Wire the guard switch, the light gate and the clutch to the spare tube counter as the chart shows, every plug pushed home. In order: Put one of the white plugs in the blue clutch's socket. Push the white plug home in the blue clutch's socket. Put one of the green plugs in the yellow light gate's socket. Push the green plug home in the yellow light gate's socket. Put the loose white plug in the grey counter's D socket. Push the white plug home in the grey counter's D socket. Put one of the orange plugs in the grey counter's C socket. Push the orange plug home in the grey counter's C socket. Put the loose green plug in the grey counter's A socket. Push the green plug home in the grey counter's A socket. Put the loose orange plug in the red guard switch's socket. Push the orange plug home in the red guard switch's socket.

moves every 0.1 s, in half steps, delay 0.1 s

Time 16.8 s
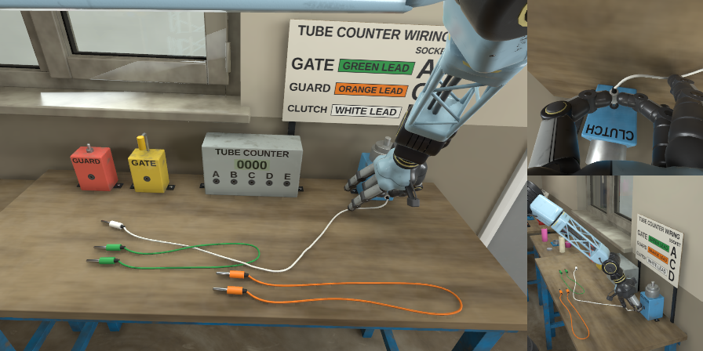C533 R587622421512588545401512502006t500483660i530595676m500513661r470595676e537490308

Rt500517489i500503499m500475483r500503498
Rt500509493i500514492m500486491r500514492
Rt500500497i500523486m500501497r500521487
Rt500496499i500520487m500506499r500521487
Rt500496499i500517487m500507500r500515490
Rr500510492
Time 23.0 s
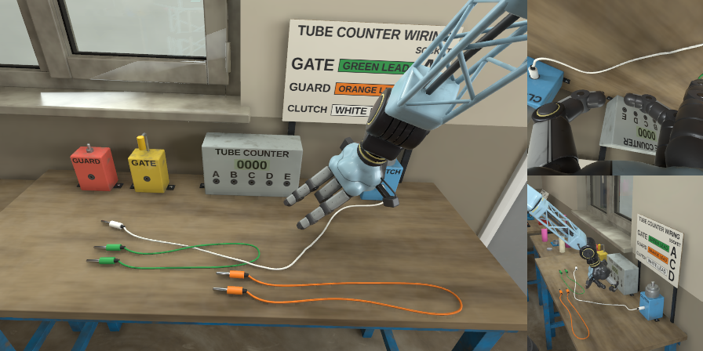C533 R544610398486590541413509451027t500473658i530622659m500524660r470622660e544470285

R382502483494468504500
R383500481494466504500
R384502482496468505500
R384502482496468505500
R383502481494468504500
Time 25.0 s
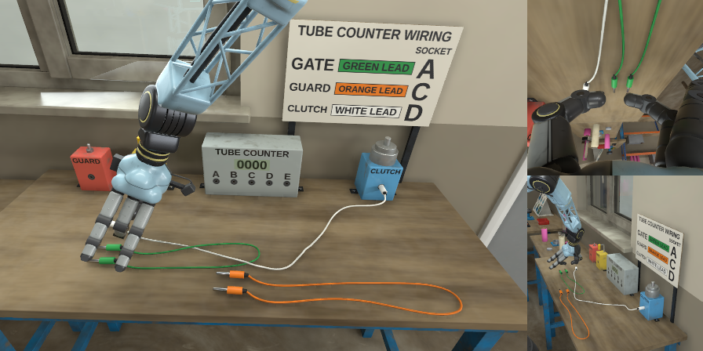C533 R426618378459591491504492400027t500473658i530622659m500524660r470622660e519471333

R468516493
R488504497500498500500
R500500500
hold
hold
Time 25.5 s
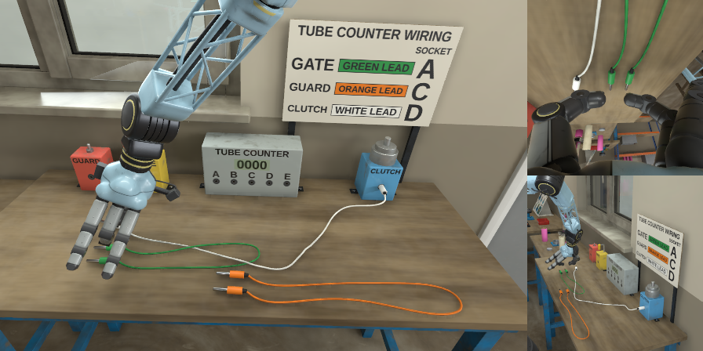C533 R420621376459591489508491401027t500473658i530622659m500524660r470622660e514474339

hold
R499522502500504500500
R497544505500506500500e497536510
R496554505500506500500e493544514
R498548504500506500500
R499540502
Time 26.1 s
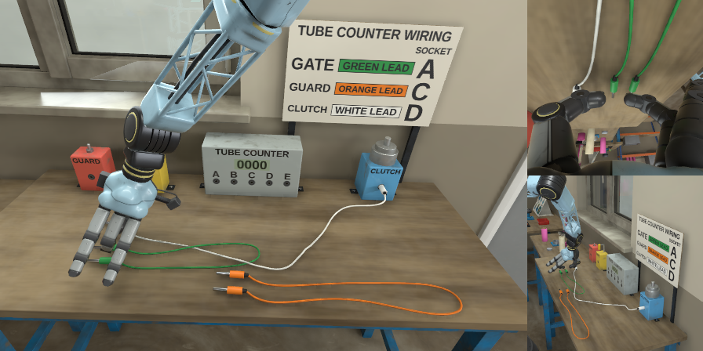C533 R420628377459591490505491401027t500473658i530622659m500524660r470622660e513480341

R498530499
R500516500
hold
hold
hold
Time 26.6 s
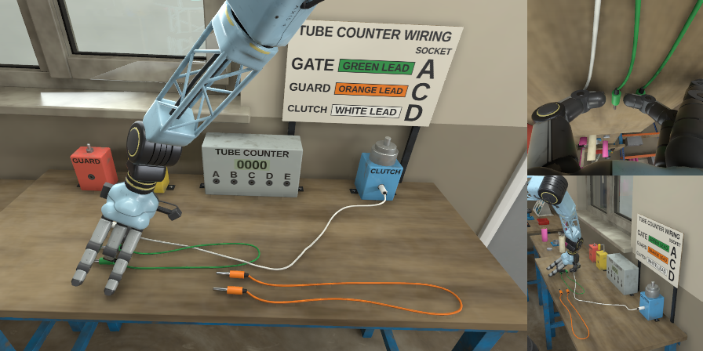C533 R419634377459591490503491400026t500473658i530622659m500523659r470622660e512485343

Rm500502501
Rt500502500i500503497m500499501r500503497
Rt500505500m500496501
hold
Rt500504500m500496501r500503497
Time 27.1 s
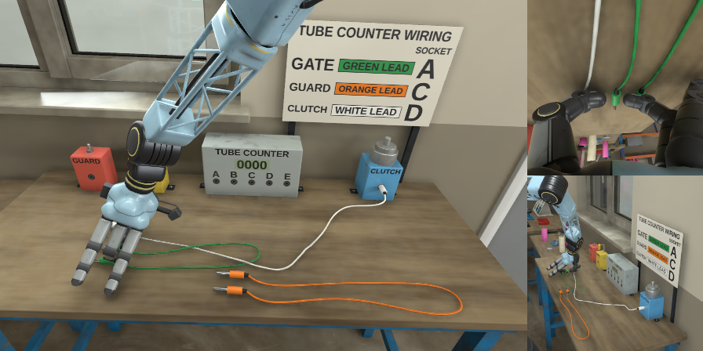C533 R419634377459591490503491400023t500475658i530621660m500521659r470622660e512485343

Rt500503500m500496501
Rt500503500m500496501
Rt500504500m500496501
Rt500504500m500496501
Rt500504500m500496501
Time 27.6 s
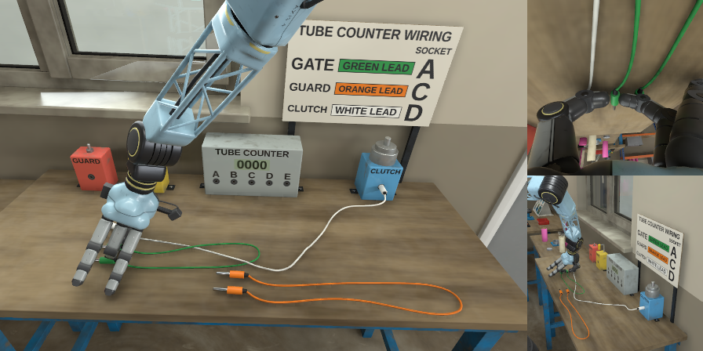C533 R420634377459591490503491400012t500480658i530621660m500515660r470621661e512485343

Rt500505499m500501500
Rt500501499m500499499
Rt500502498i500502498m500494497r500502498
R500502500i500501499r500501499
R500492500
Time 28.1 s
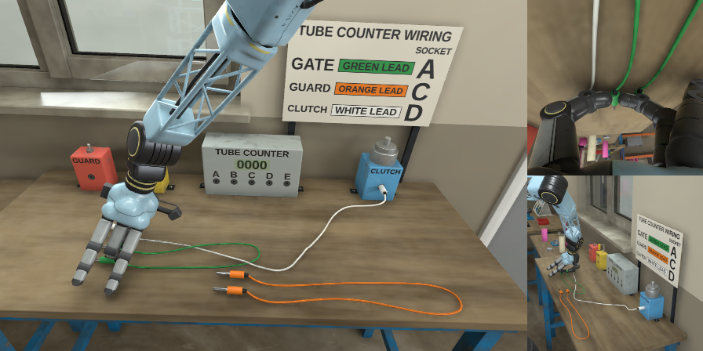C533 R420634377459591490503490401008t500483658i530621660m500514659r470620661e512485343

R500478500t500503498i500500499m500494498r500501499
R500460500t500504498i500500499m500493497r500501499
R500450500t500505498i500499500r500499500
R498450499t500505497i500501500m500491496r500499501
R500460500t500506497i500501499r500499501
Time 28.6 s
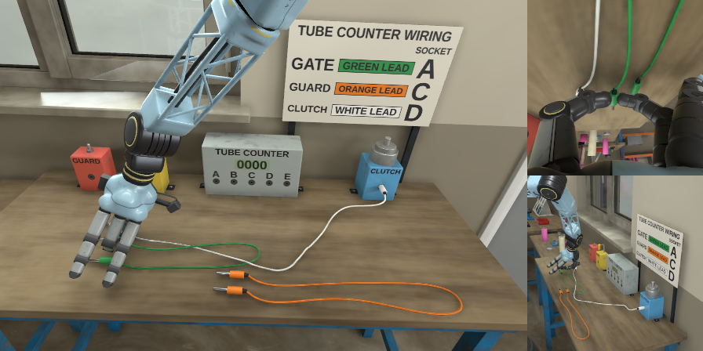C533 R419627377459591491503491400007t500482658i530614666m500513660r470616664e513479341

R501478498i500500499m500490495
Rt500507496i500496503m500489494r500499501
Rt500508496i500492505m500488494r500498502
hold
R499500502500504500500t500509495i500494504m500486492r500497502
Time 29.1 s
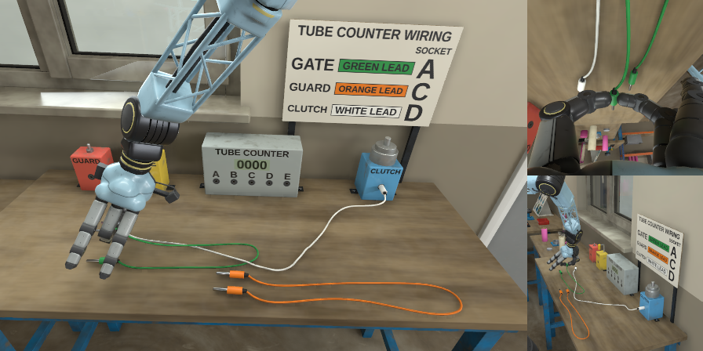C533 R420622377459591491503491400007t500482658i530611668m500513660r470614666e514475340

R500498509500518500500i500493504m500485492r500498501
R501494516500534500500t500510495i500493504m500485491r500499501
R502492523500548500500t500510494i500495502m500484490
R502492523501552498500t500511494i500497501m500483490
R503494521499546497500r500503498
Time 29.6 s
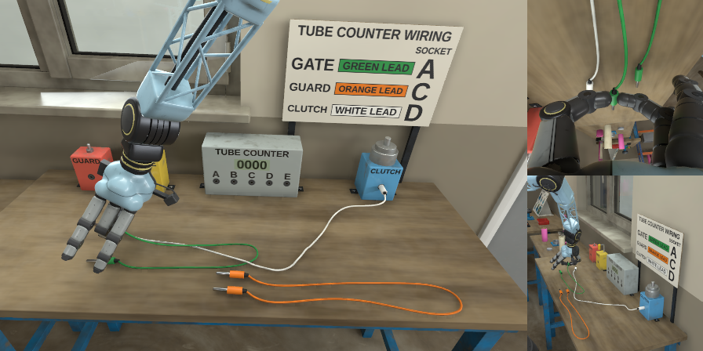C533 R420621381458591500482491402007t500482658i530600674m500513660r470607671e510468342

R500494518498538499500t500512493i500501499m500482489r500504497
R501496516500534500500i500503498m500481489r500504497
R503496517501536498500t500513493i500504498m500480488r500504497
R499494524501542498500t500513492m500480487e366440553
R500494527499548497500t500514492i500502499m500479487e373452543
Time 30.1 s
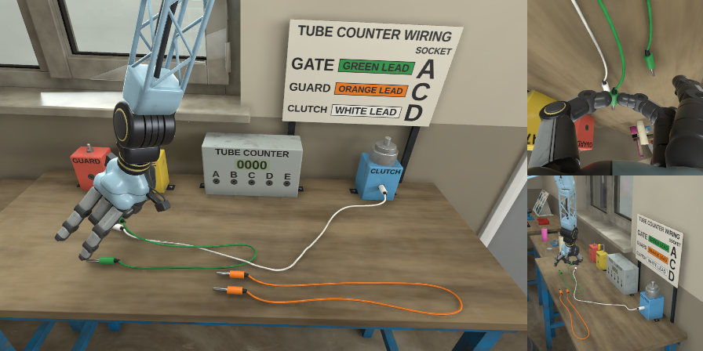C533 R420620386460591514448491415007t500483659i530602673m500513661r470609670e485450355

R506494529499554497500e378464536
R501496534501558498500t500514491m500478485e381474534
R499498539502562496500e386482529
R499502544500562496500t500515490i500499501m500476484r500503498e392490526
R500506551499562497500e396498523
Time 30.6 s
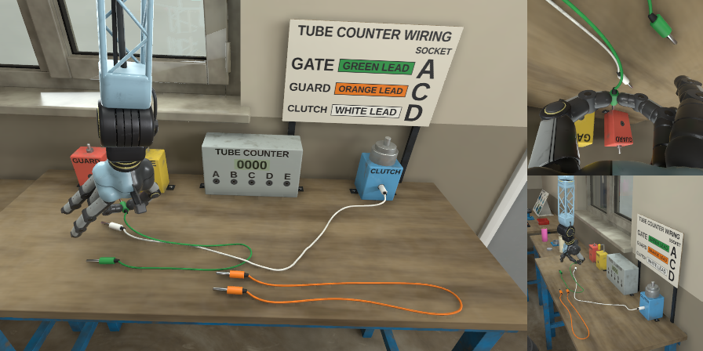C533 R420619395472591531414491449007t500483659i530604672m500513661r470610669e457442364

R499512557499560497500t500516490i500498501m500475483r500502499e398506522
R499518557499550497500t500517489i500497501m500475482e413516520
R499520553500538496500e430520517
R498516532499522497500i500498501m500473481r500499501e456516512
R499508511e477508507
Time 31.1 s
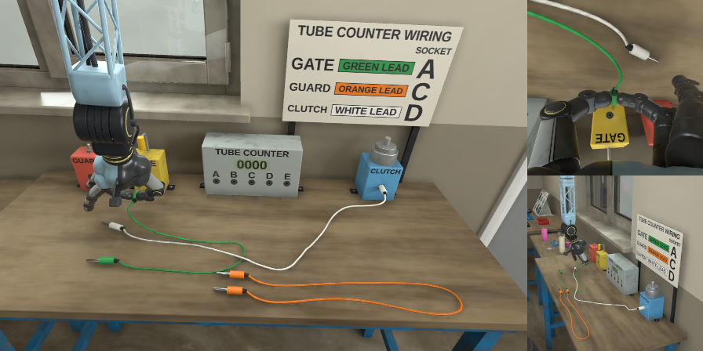C533 R421622409490591539401492494006t500483659i530600673m500513661r470611668e437444368

Ri500498502r500498501e490502502
Rt500515491i500495503m500478485r500497502
Rt500511493i500492503m500483489r500497502
Rt500510494i500496502m500485491
R499500506i500498501r500501499
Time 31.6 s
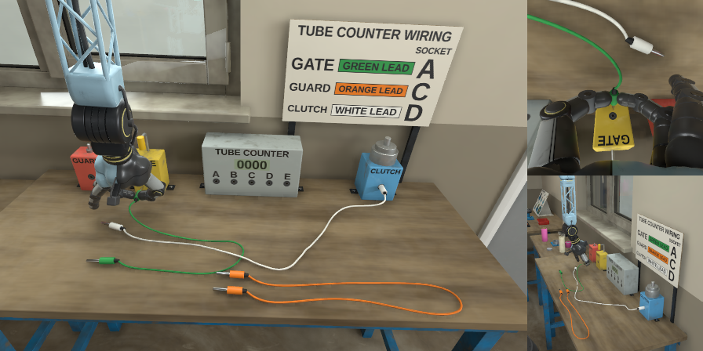C533 R421623411492592539400492497006t500483659i530595676m500513661r470606672e434445369

R498500521i500501500r500502498
R498498532500502500500
R497498534
R498498528
R498500521
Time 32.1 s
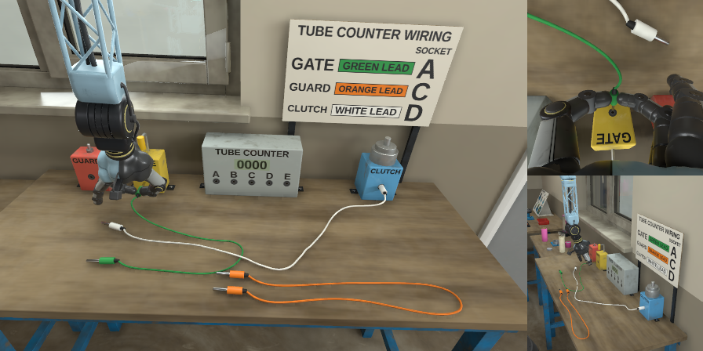C533 R420622416492592539400492498007t500483659i530594677m500513661r470601674e433445369

R501500516
R500500513500498500500
R501498516500496500500
R500500518500496500500
R500500513500496500500
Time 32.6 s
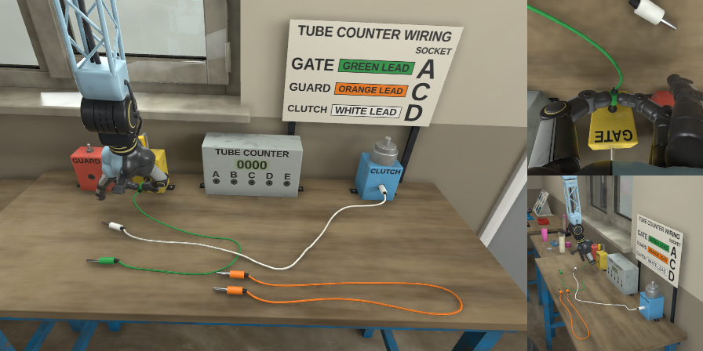C533 R420622421492592539400492497007t500483659i530594677m500513661r470601674e433446370

R499500506t500511493m500483489
Rt500513492m500480487r500507496
Rt500514491m500477485
Rt500516489m500475482
Rt500509494m500485491r500501499
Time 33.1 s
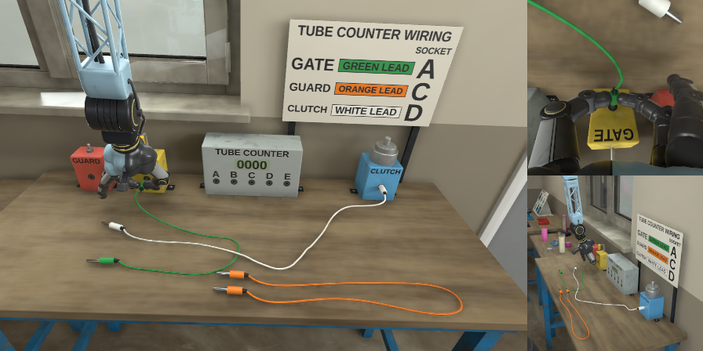C533 R421622422491592539400492496007t500483659i530594677m500513661r470605673e434447370

Rt500501499m500498499r500497502
Rt500499500m500501500r500497502
Rt500499500
Rt500498500m500502500
Rm500502500
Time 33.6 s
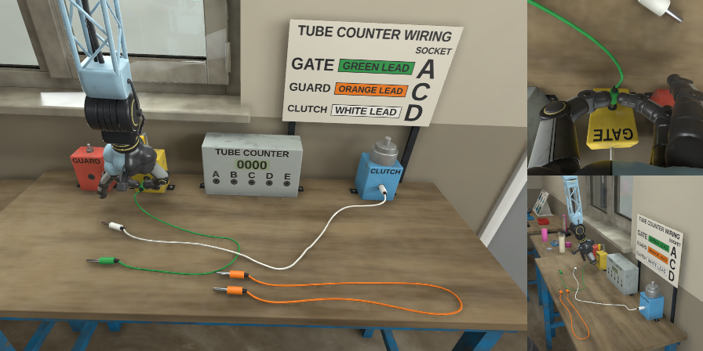C533 R420622423491592539400492495008t500482659i530594677m500513661r470602674e434447370

Rt500495500i500507496m500506500r500505497
Rt500497500i500517491r500513491
Rt500499499i500520488m500503499r500510493
Ri500516490r500513490
R500500496502498501500i500514489r500509493
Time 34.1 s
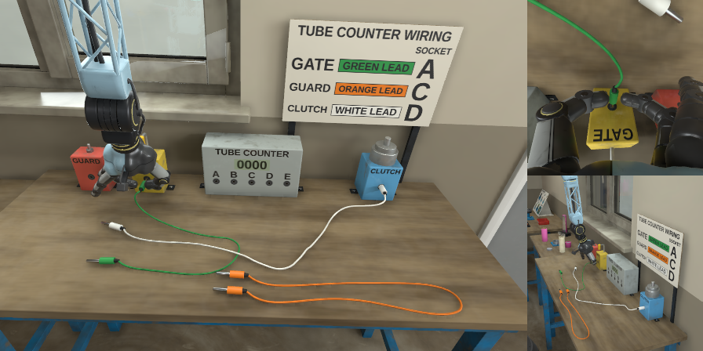C533 R420622423491592539400492495017t500479658i530612667m500519660r470610669e434447370

R497500483504492500500i500510492r500509493
R496504476504490500500
R498512477502492501500i500503497r500505496
R500514487502494501500r500505496
R501508494i500501499r500505496
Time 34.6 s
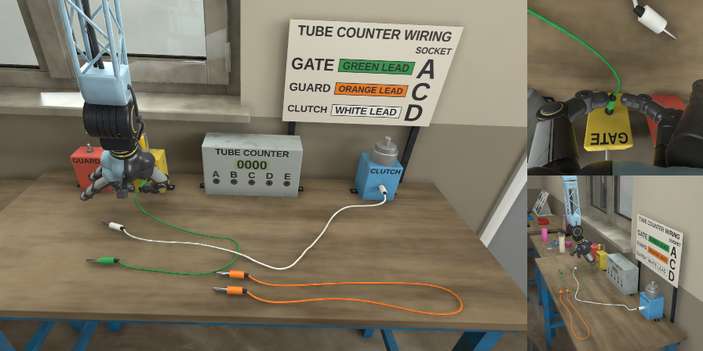C533 R420624419489591540401492489016t500479658i530623658m500519660r470619662e436447370

Rr500505495
hold
R500500500
Rt500503500m500497500
Rt500505500m500495500
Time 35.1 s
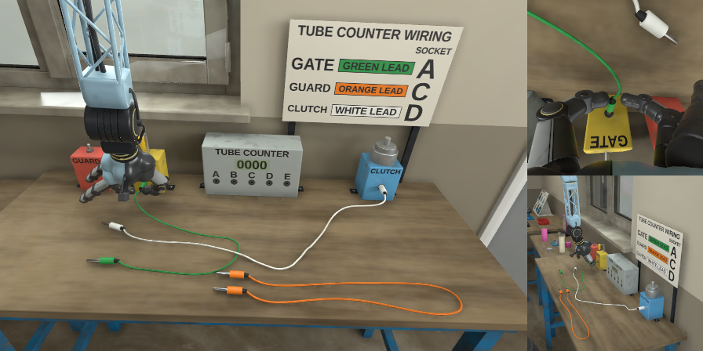C533 R420625418488590541401492488016t500479658i530624657m500518660r470624657e437448370

Rm500495500
Rt500504500m500495500
Rt500499500m500495500
Rm500494500
Rm500494499
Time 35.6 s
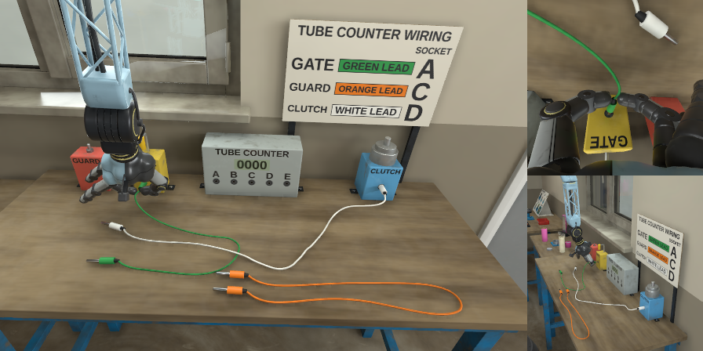C533 R420625418488590541401492488008t500481659i530624657m500513661r470625657e437449370

Rm500494499
Rm500494499
hold
R500500504t500502499m500497499
R501500512t500509496i500497503m500489494r500497503
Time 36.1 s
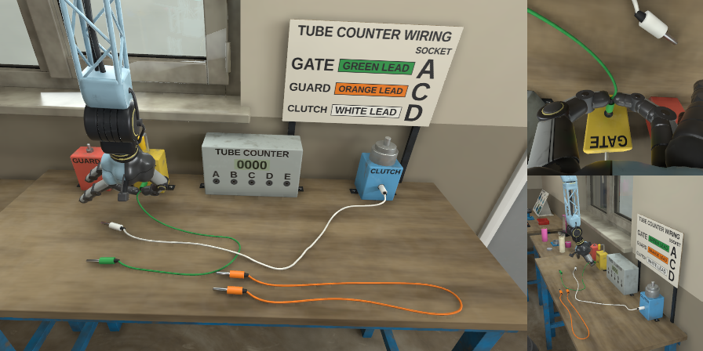C533 R420625418488590541401492488005t500479659i530624657m500507661r470625657e437449370

R500500518t500516491i500494505m500479485r500495505
R500500522t500521487i500493506m500472478r500493506
R499498524i500492506r500492506
R499498524i500492506m500473480r500492506
R500496531i500492506r500492506
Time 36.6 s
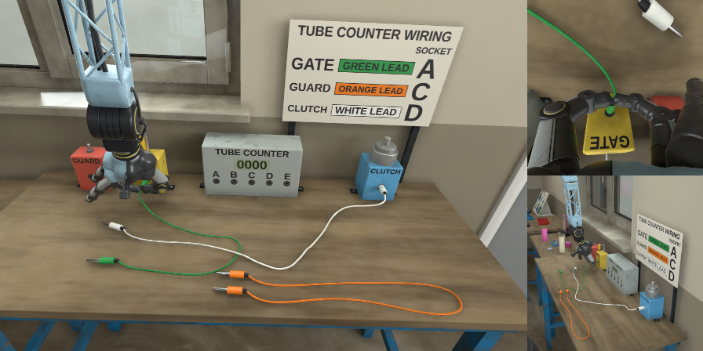C533 R420625421488591540401492489000t500482658i530616664m500505658r470616664e437449371

R500496536i500492505m500473481r500492505
R500496536t500519488i500492505r500492505
Ri500492505r500492505
Ri500492505r500492505
Ri500492504r500493504
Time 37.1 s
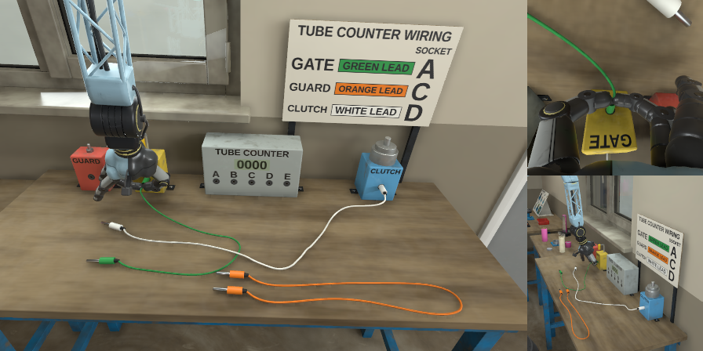C533 R420625423488591540401492489000t500483658i530604672m500506658r470604672e437450371

hold
R501496516t500518489i500500499m500476483r500500499
R500496509t500508495i500512493m500490492r500511493
R500496500t500496500i500520488m500510500r500516490
R500496491t500491500i500518489m500518502r500516490
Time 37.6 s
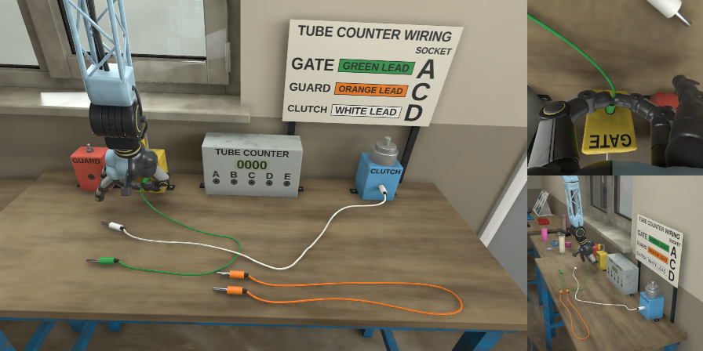C533 R420625423488591541401492489001t500483658i530605671m500507658r470605671e437450371

R501496485t500490500i500515489m500519502r500515489
R500494482i500509492r500511491
R500480482t500497500i500506495m500504500r500507494
R499456475e507456481
R500440464500490500500m500498500
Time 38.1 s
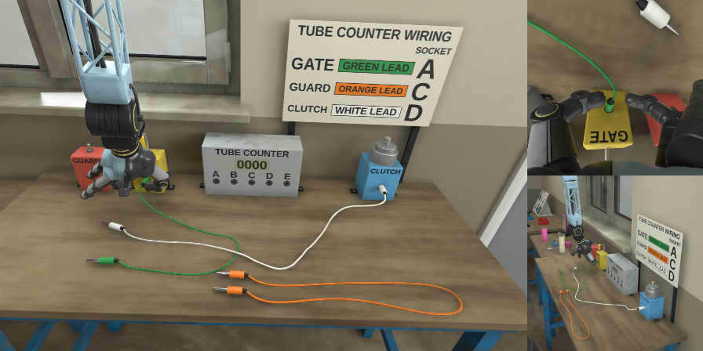C533 R420622420488590541401492488029t500473657i530625657m500526660r470624658e437447370

R497442452500472500500
R496460449499456502500
R492478452499446502500
R493494459499440502500
R490504462498438504500t500501500
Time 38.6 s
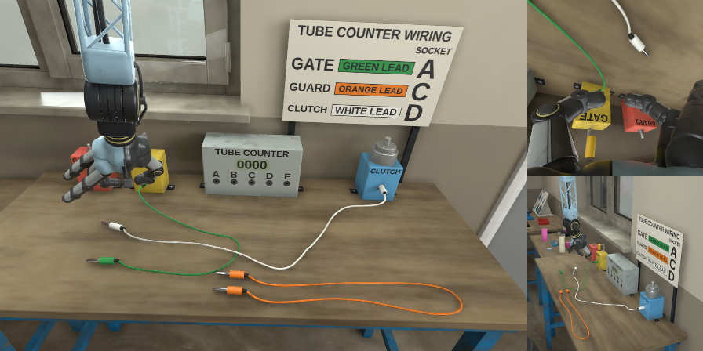C533 R418611408476590535410493458028t500473657i530625657m500524660r470624657e449436363

R491512464498440504500
R492518467500444504500
R491524469500444504500
R489530472498444504500e651602460
R492532476499446502500e635614459
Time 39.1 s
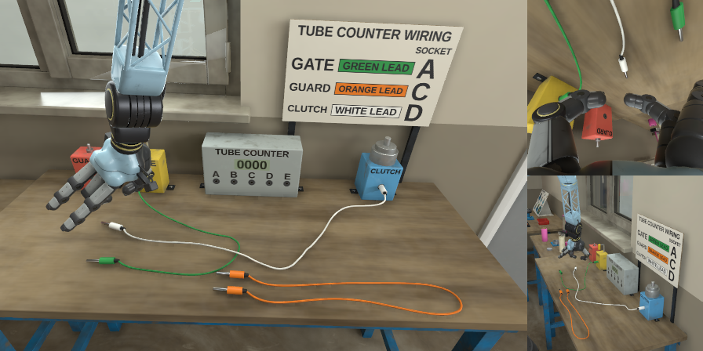C533 R415615399461590518442492419027t500474658i530625657m500524660r470624657e479447357

R490530480500456504500e607602463
R493524488501468503500e574580471
Re533546487
hold
R500500500500500500500
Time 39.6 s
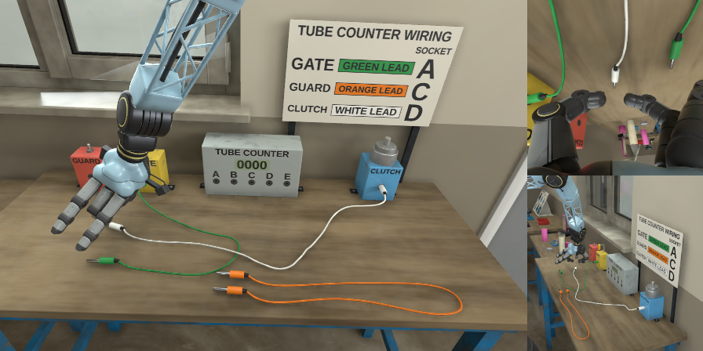C533 R413621395457590506468491406027t500474658i530625657m500524660r470624657e501467350

R501500498
R502508496
R501528494
R500546491
R501552494
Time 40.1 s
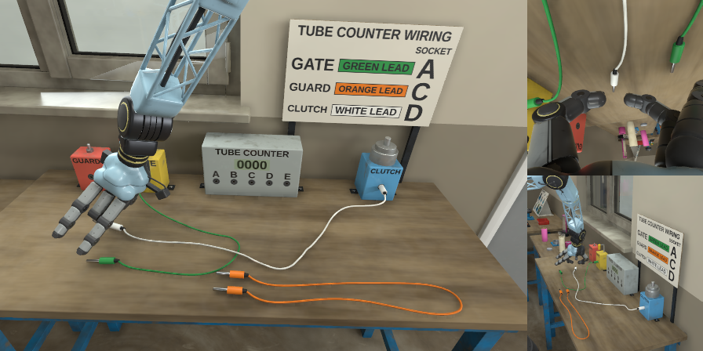C533 R413625394457590506468491406027t500474658i530625657m500524660r470624657e501469350

R501548494
R500538496
R501528498
hold
hold
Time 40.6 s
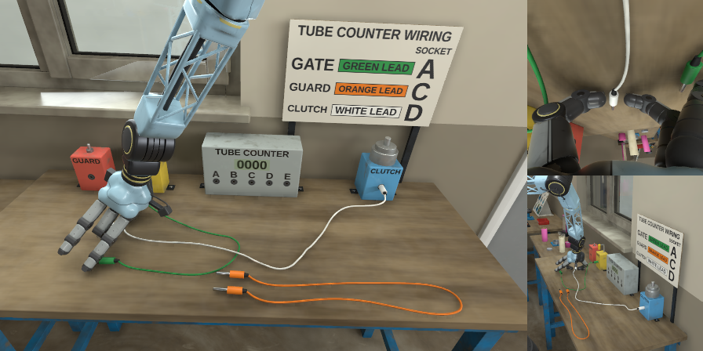C533 R413634394457590506468491405026t500474657i530625657m500524660r470624657e499477353

R501504498t500499501
hold
Rt500501501m500498500
Rt500503501m500495500
hold
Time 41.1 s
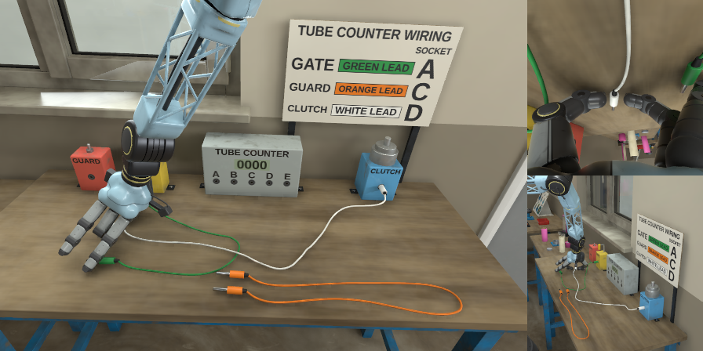C533 R414635394457590507469492405025t500475657i530625657m500523660r470624657e498477354

Rt500503501m500495500
Rt500503501m500495500
Rm500495500
Rt500503501m500495500
Rt500503501m500495500
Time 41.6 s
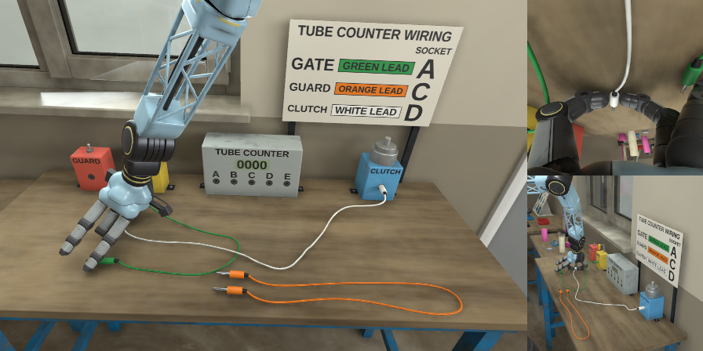C533 R414635394457590507468492405013t500479657i530625657m500515660r470624657e498477354

Rt500503501m500495500
Rt500499500m500498499
Rt500506496i500497502m500488492r500496504
Rt500513492i500494505m500478484r500493506
R498498499t500517490i500493506m500474481r500493506
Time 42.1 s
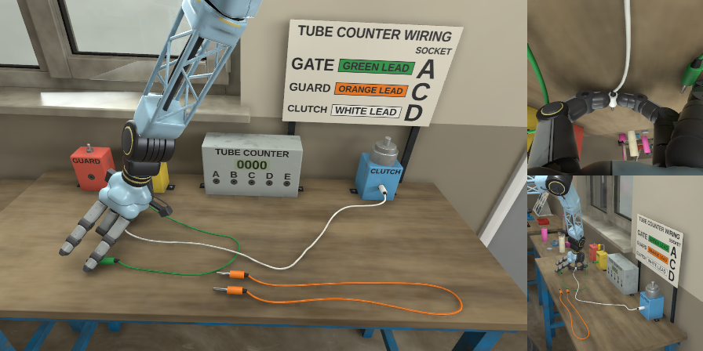C533 R414635393457590506468492405008t500480656i530623659m500512659r470623659e498477354

R498488499t500517491i500492506r500492506
R498474499t500518490i500492506m500473481r500492506
R500460500t500515492i500492506m500477485r500492506
R500452500t500511495i500492505m500481489r500492505
R500452500t500508496i500492505m500486492r500492505
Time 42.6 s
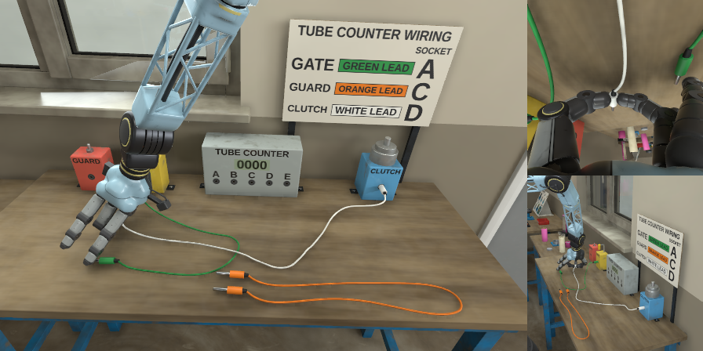C533 R414629393457590506468491406007t500481657i530612667m500512660r470611668e499473353

R498460499499500502500i500492505r500492505
R500478500i500492505r500492504
Ri500492504r500495502
hold
Rr500496502
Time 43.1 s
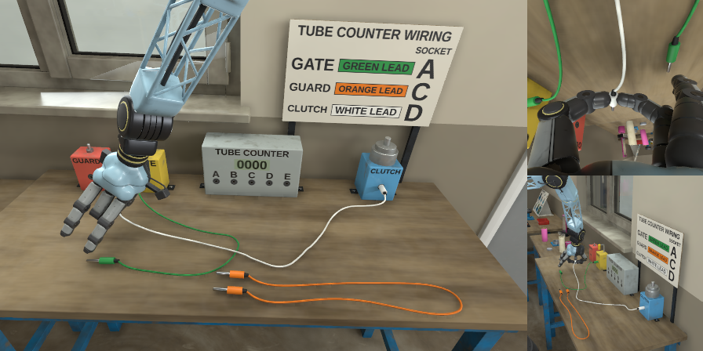C533 R413622393456590506468491406007t500481657i530599675m500512660r470599674e501468350

R506494501500504500500i500497501r500495502
R523476502500512500500
R545456504500520500500
R568440506500530500500m500485492
R583434507498536499500t500510494m500482489r500501500
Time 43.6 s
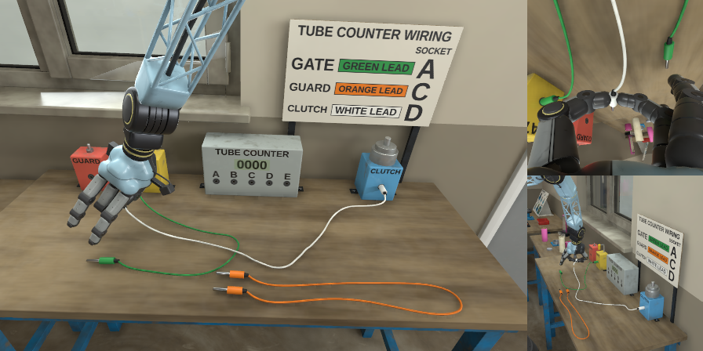C533 R420616394457590510459491409007t500481657i530595676m500512660r470594676e502462347

R593438510498540499500t500512493m500480487
R598448510500540500500t500514492m500477485
R604460510500540500500t500516490m500474482
R608472510500540500500t500518489m500472479
R610484511498540499500
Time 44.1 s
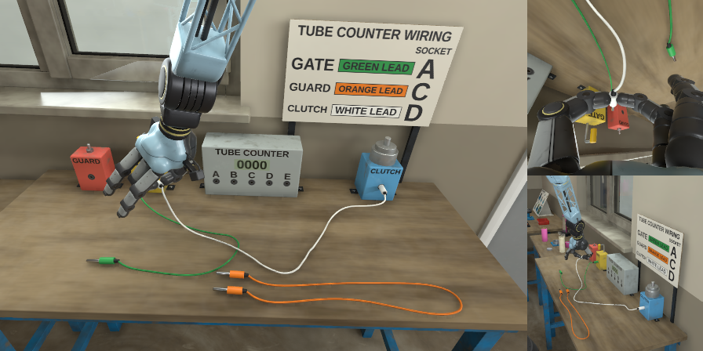C533 R444603397464590524430491429007t500481657i530595676m500512660r470595676e508444334

R612492512499538497500
R610498511501538498500
R612500512501538498500
R611500514500536500500
R609506513498536499500
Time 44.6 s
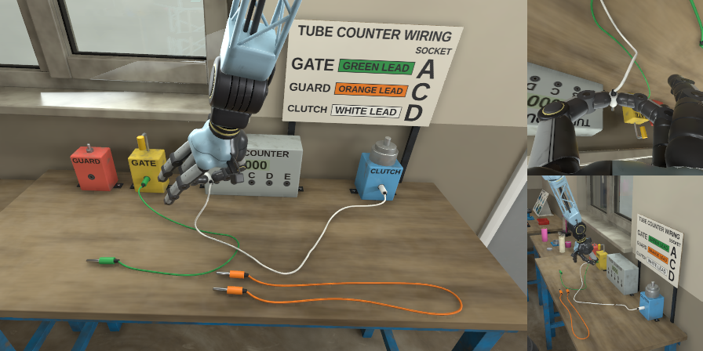C533 R473601400474590535410491457007t500481657i530595676m500512660r470595676e513439324

R602518514499534497500
R593528519501534498500
R580544523501530498500
R571556523499528497500
R553564524499522497500
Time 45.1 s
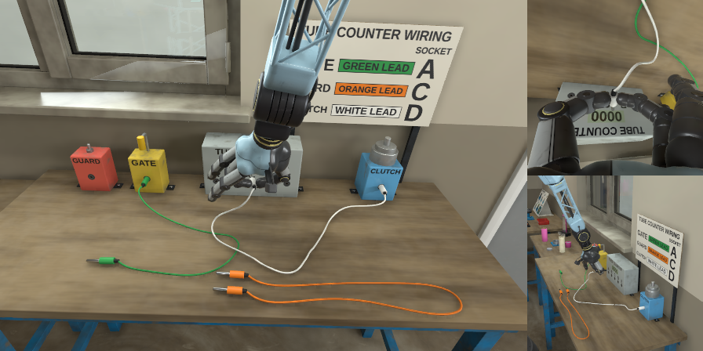C533 R498608405485590540402490485007t500481657i530595676m500512660r470595676e517443322

R540566524501518498500
R531562519501514498500
R522550515501510498500
R509526509
Ri500499500m500472480r500499500
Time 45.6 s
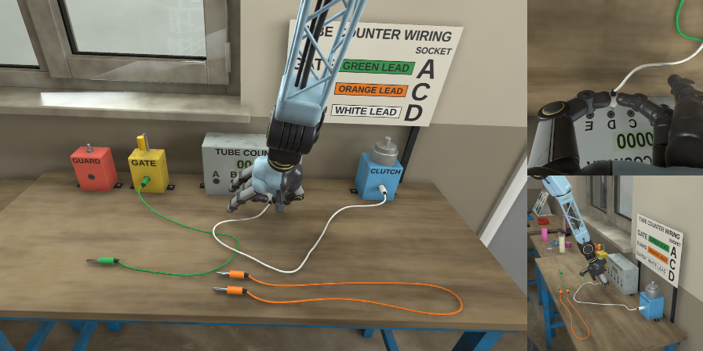C533 R507623410491591541400491498007t500481657i530595676m500512660r470595676e517456330

Rt500516490i500499501m500474482
Rt500513492i500497501m500479486r500497501
R497500501t500509494i500495502m500484490r500495502
Rt500508496i500497501m500486492r500498501
R498500499500502500500i500501500r500501500
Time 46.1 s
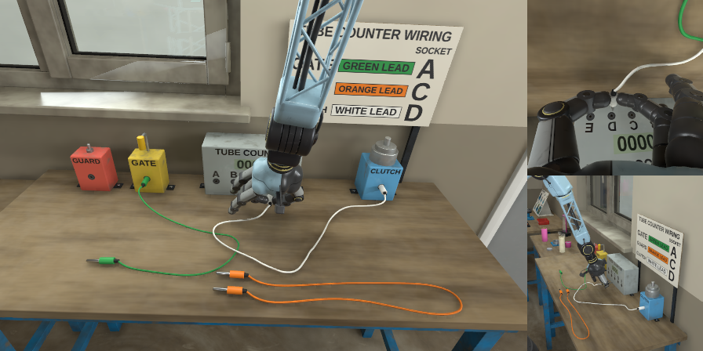C533 R507623410491591541400491498007t500481657i530591678m500512660r470591678e516456332

R499500502
hold
R500498500t500508495i500501499r500501499
hold
hold
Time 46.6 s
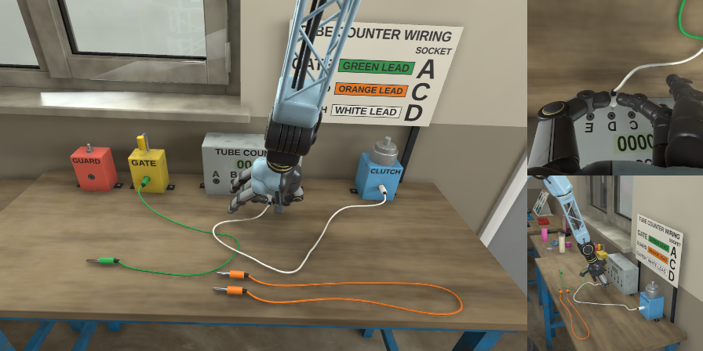C533 R507623410492591541400491499007t500481658i530593677m500512660r470593677e515456332

R501500516
R501500530
R501500534
R501500530
R500500522
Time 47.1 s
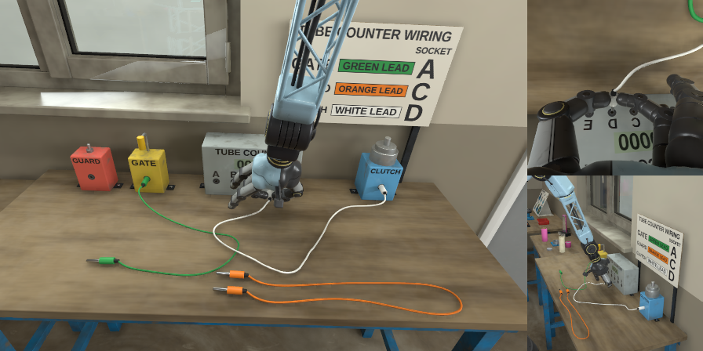C533 R507623415492591541400491499007t500481658i530593676m500512660r470594676e515458333

R500500518
R499500515501498498500
R499498515503496499500
R501498516502496501500
R501500516500496500500t500509495i500501500m500485491r500501500
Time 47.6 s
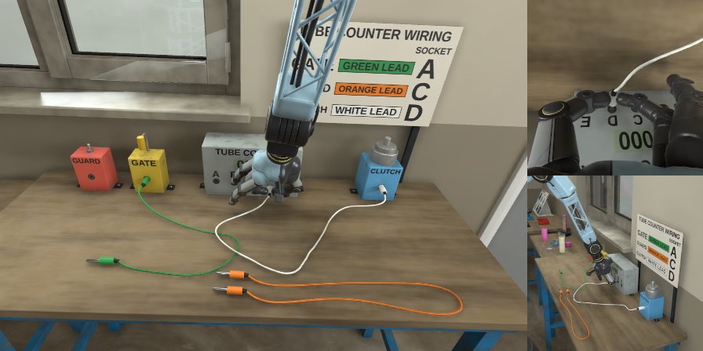C533 R507623420491590542400492497007t500481658i530593676m500512660r470594676e515460334

R500500509500496500500
Rm500486492
Rt500510494m500484490
R499500502t500512493m500481488
Rt500510494m500484490
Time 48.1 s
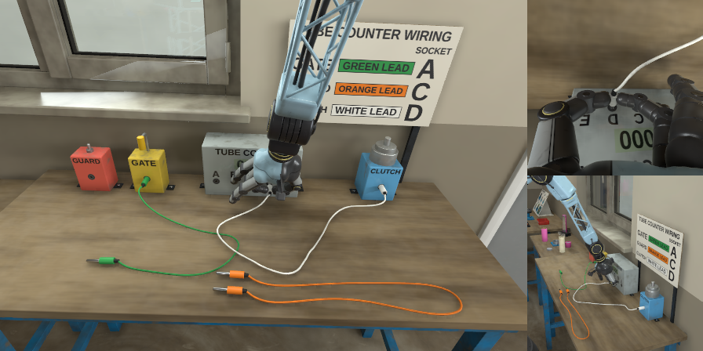C533 R507623421490590542400492495007t500481658i530595676m500512660r470595676e516462333

Rt500503498m500494497
Rt500499500m500501500
hold
Rt500499500m500501500
Rt500498500m500501500
